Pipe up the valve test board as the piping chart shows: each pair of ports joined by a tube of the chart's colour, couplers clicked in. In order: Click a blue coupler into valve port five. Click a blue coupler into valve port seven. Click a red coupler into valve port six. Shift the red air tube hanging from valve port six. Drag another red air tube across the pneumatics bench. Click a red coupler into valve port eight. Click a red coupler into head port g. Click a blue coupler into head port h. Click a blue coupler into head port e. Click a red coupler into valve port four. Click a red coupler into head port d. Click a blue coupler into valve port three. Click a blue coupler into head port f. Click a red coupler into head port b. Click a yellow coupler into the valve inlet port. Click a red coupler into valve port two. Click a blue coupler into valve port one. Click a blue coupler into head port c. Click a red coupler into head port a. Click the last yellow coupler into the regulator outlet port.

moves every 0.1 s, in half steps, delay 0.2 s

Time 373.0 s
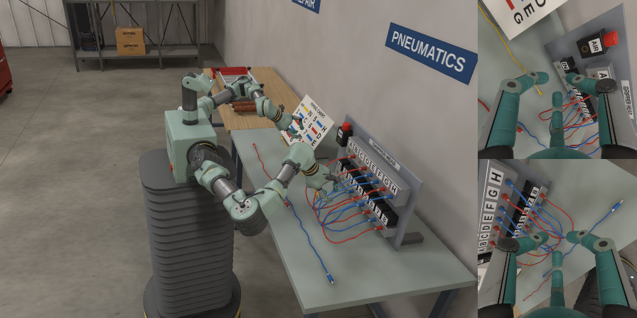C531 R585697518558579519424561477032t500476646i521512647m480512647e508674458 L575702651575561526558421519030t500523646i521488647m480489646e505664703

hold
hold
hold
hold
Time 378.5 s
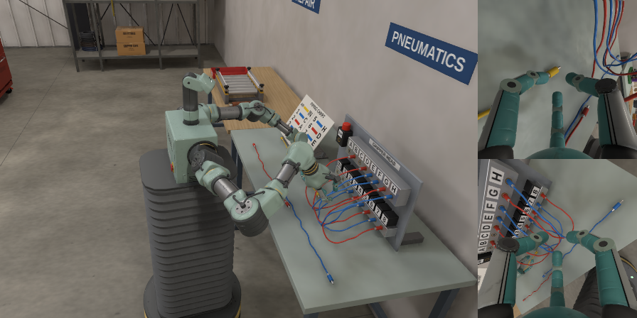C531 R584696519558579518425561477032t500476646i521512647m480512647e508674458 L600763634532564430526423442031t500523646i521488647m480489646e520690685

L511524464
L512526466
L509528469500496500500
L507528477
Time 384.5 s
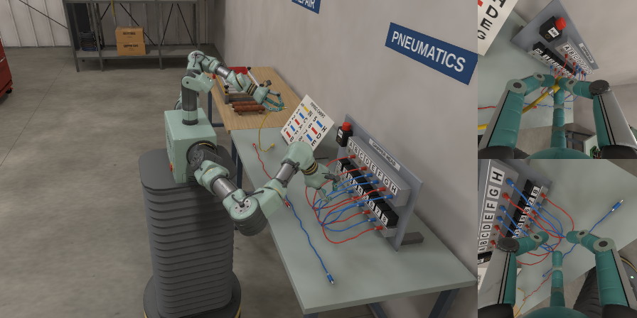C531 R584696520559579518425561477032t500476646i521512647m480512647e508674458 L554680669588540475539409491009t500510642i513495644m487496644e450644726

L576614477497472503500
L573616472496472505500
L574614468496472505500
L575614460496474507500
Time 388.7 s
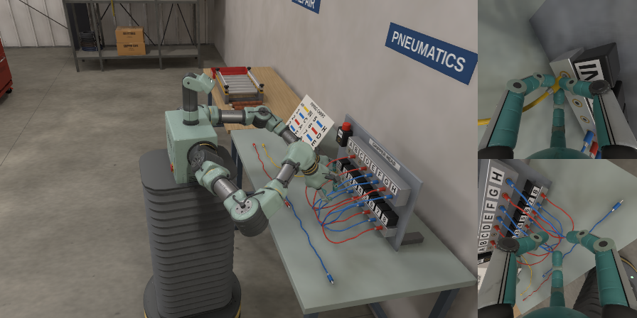C531 R584696519558579519425561477032t500476646i521512647m480512647e508674458 L625755646574562528558421522010t500511643i514495644m488496643e527689664

L499496502t500497498i480505488m521503488
L503496503t500494497i477507486m524505486
L507496504i476507485m524505485
L511496505
L515498507
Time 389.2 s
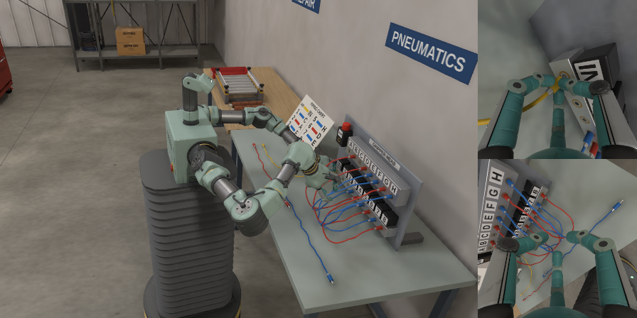C531 R584696519558579518425561477032t500476646i521512647m480512647e508674458 L626755646574562528558421522009t500510642i513495643m488495643e527689664

L515498505
L519498508m524506485
L520500508t500497498
L520500508
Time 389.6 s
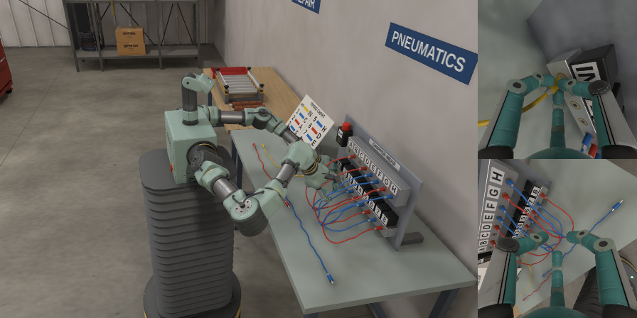C531 R584696519559579519425561477032t500476646i521512647m480512647e508674458 L627755646574562528558421522008t500508641i514495643m489494643e528690662

L519500508t500498499m522508486
Lt500494496i479509487m518511488
L507500506
L500500506
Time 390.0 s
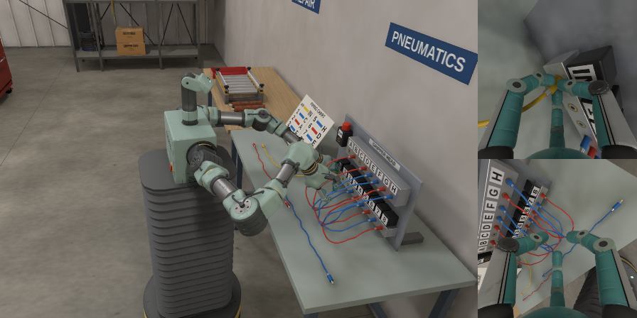C531 R584696519559579519425561477032t500476646i521512647m480512647e508674458 L629755646574562528558421522007t500508640i515496643m490494642e528691661

L491502503t500496498i479503489
L487502502m518508488
L483502501
L481502501i479502489
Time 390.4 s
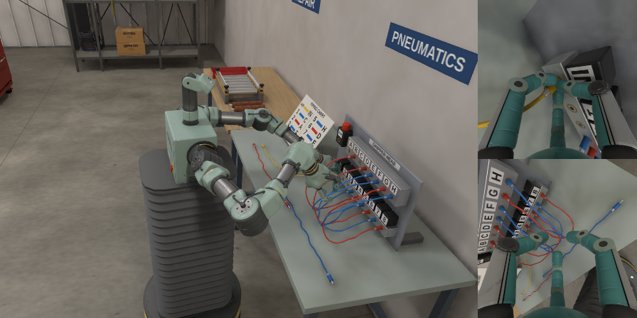C531 R584696519558579518424561477032t500476646i521512647m480512647e508674458 L629755646574561528557421522005t500507640i514500642m489496642e528691662

Li479501489m519507488
hold
L486500498i480500490m521506488
Li480499490m521506487
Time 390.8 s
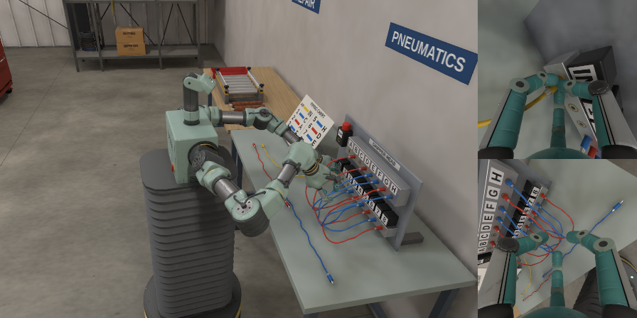C531 R585696519558579518424561477032t500476646i521512647m480512647e508674458 L628755646574561528557421522005t500507640i512501642m488497643e528690663

Li481503489m519507488
Li482504488
L492498500t500499499i486501492m515505491
L495496503t500507503i496495499m503498498
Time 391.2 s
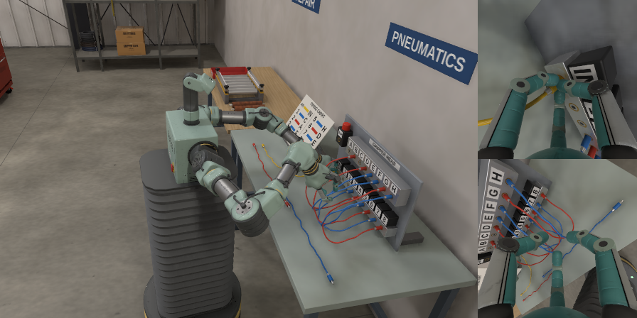C531 R584696519558579518425561477032t500476646i521512647m480512647e508674458 L628755646574561528557421522005t500507640i512502642m488498643e527690663

Lt500515506i507488504m493492503
Lt500515506i509487505m490491504
L492498500i510486505m490490504
L493496502t500510503m495495501
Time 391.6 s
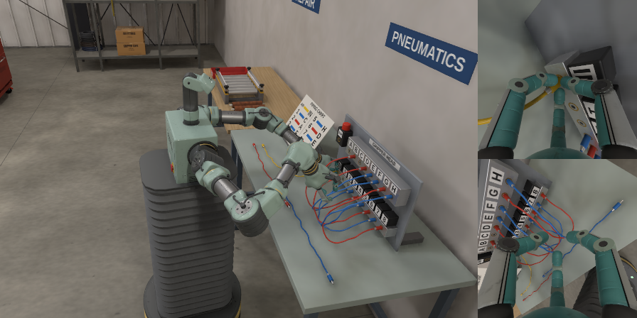C531 R584696519559579519425561477032t500476646i521512647m480512647e508674458 L627755646574562528558421522019t500516644i517494645m483493645e527690663

L489492501t500510503i501497500m499498500
L483488501t500510504i499501500m501500500
L471474498t500509504i499502499e497472516
L457460496t500508503
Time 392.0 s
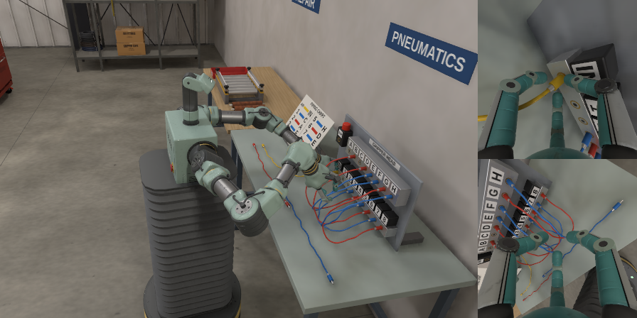C531 R584696519558579519424561477032t500476646i521512647m480512647e508674458 L625754646574562528558421522032t500523646i521487647m479488647e527689664

L466444496499512496500t500504501
L483438501497526491500t500497499
L500440508496538486500t500495498
L504450514496546484500
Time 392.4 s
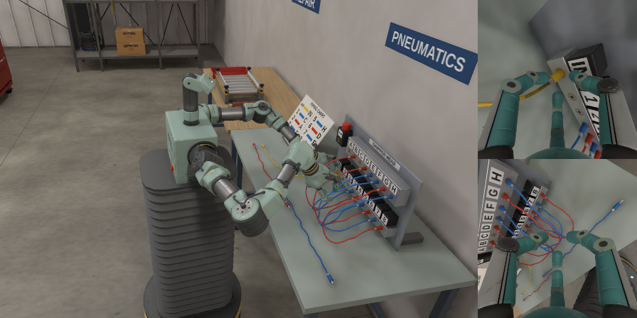C531 R584696519558579519424561477032t500476646i521512647m480512647e508674458 L621748645576560524557420519035t500528648i521488646m479488647e526682671

L497464516498550485500
L490472518500552487500t500499500
L480480519500552487500
L470486518501552490500
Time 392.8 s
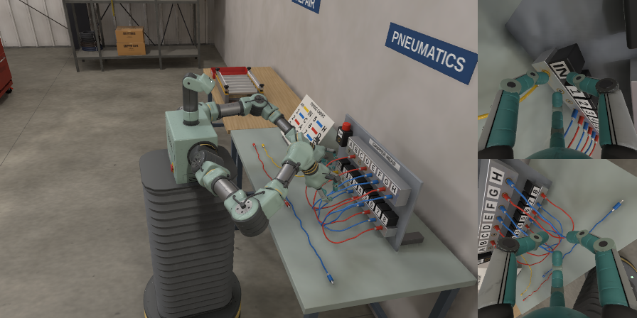C531 R584696520558579519425561477032t500476646i521512647m480512647e508674458 L622741646584554503554416506032t500524647i521488646m479488647e521679683

L459492517501552490500
L449498516502552492500
L440500518502552492500
L432504517504552495500
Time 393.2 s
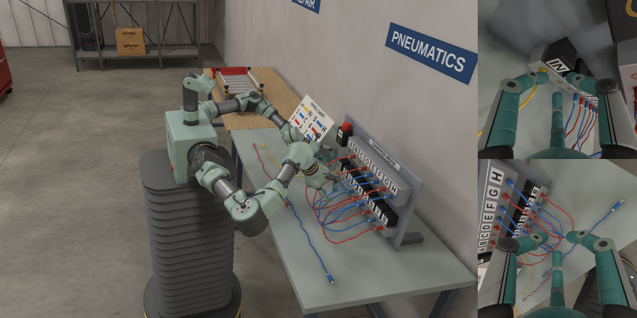C531 R584696519558579519424561477032t500476646i521512647m480512647e508674458 L618740648584550479549413491032t500524647i521488646m479488647e514680695

L423506519504552495500
L415508518505552497500
L406512520507552498500
L399514522506554500500
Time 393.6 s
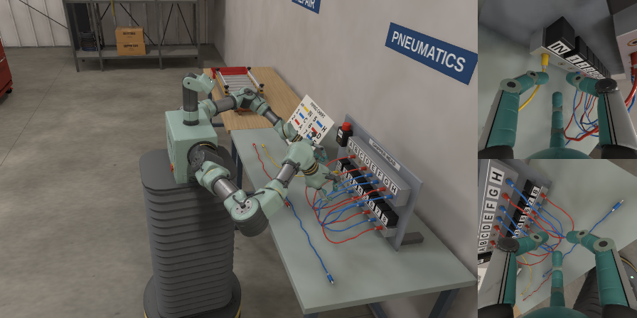C531 R584696519558579519425561477032t500476646i521512647m480512647e508674458 L606741650577548458542412476032t500524647i521488646m479488647e506680706

L391516523508554502500
L385518528508552502500
L376520531509552505500
L370524536509552505500
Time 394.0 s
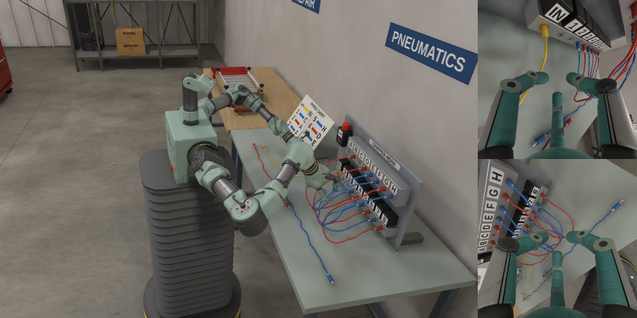C531 R584696519558579519425561477032t500476646i521512647m480512647e508674458 L590743653562551440533414461032t500524647i521488646m479488647e497678714

L365526539510552507500
L362530542510550509500e450498535
L362534542511548512500e445508536
L364540543511546512500e441520537
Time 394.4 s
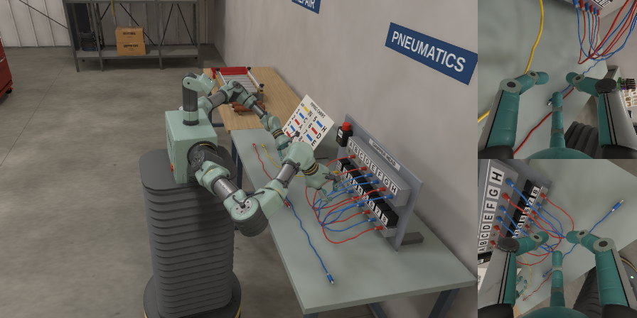C531 R584696520558579519425561477032t500476646i521512647m480512647e508674458 L569748658542556428523417449032t500524647i521488646m479488647e488676720

L381550535511540512500e449538531
L405558526509532511500e466550521
L438560511508522509500e489548509
L469552499
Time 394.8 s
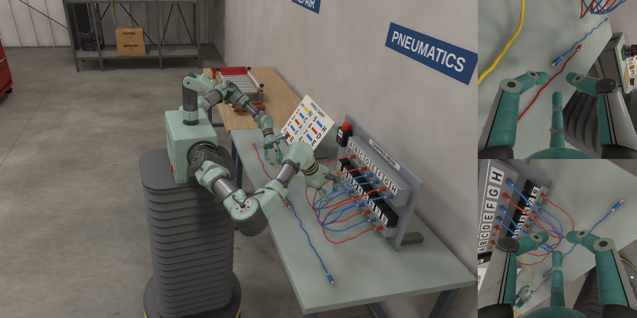C531 R584696520558579518424561477032t500476646i521512647m480512647e508674458 L549755664522562424515421440032t500524647i521488646m479488647e479680726

L489536495
hold
hold
hold
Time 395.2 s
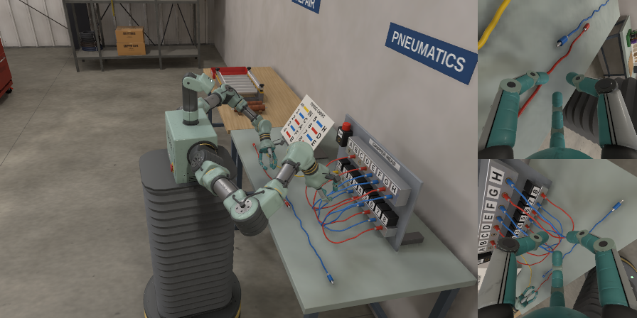C531 R584696520558579518424561477032t500476646i521512647m480512647e508674458 L545763664517564425514423438032t500524647i521488646m479488647e480685726

hold
L501506490
L504514478
L506522466
L508526461
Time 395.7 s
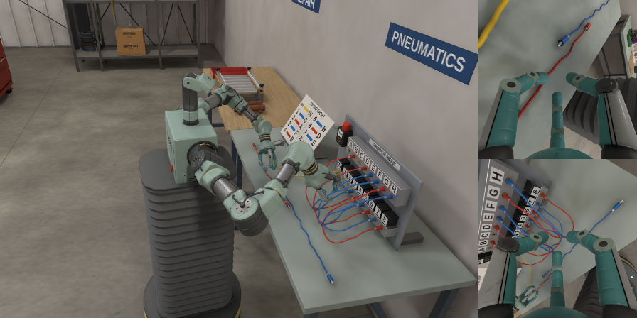C531 R584696520558579518425561477032t500476646i521512647m480512647e508674458 L546764663517564425514423438032t500524647i521488646m479488647e480686725

L506530460
L506532466
L504530474
L501526482
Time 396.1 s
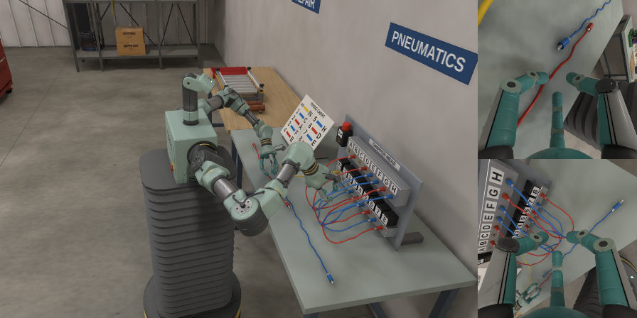C531 R584696520558579518424561477032t500476646i521512647m480512647e508674458 L547769657516564425514423438032t500524647i521488646m479488647e484689723

L496516478498504499500
L490508470498508499500
L486502456500512500500
L481498446500512500500
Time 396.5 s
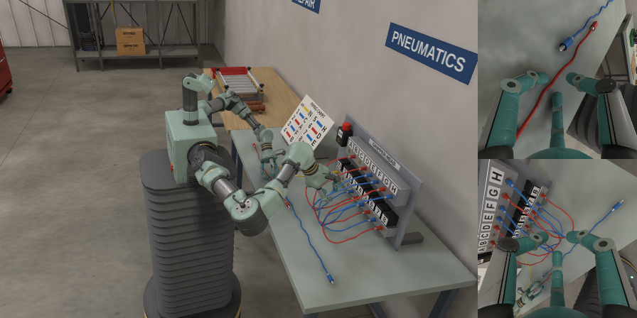C531 R584696520558579518425561477032t500476646i521512647m480512647e508674458 L547772653515563424513423438032t500524647i521488646m479488647e487692721

L480498442501512498500
L481498440501510498500
L485498439e529494480
L487496438
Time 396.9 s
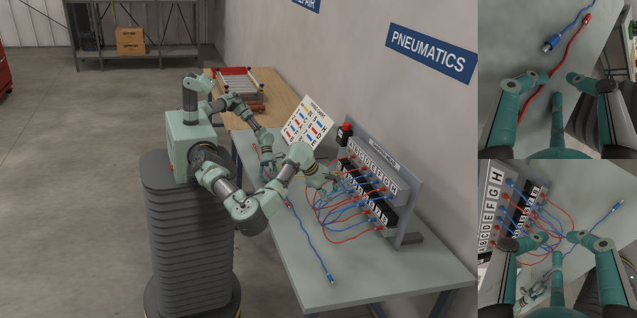C531 R584696519558579518425561477032t500476646i521512647m480512647e508674458 L545772644511563423508423437032t500524647i521488646m479488647e490692719

L490496436500500500500
L492498435500498500500
L494498436500496500500
L496496436500494500500
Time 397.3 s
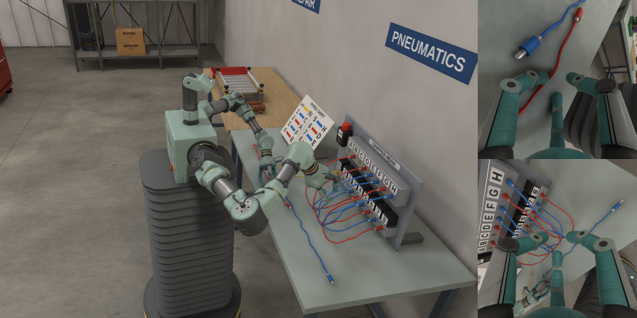C531 R584696519558579518425561477032t500476646i521512647m480512647e508674458 L543772634510564424508423437032t500524647i521488646m479488647e495691716

L498496437
L503496436500496500500
L505498437500496500500
L506496437500496500500
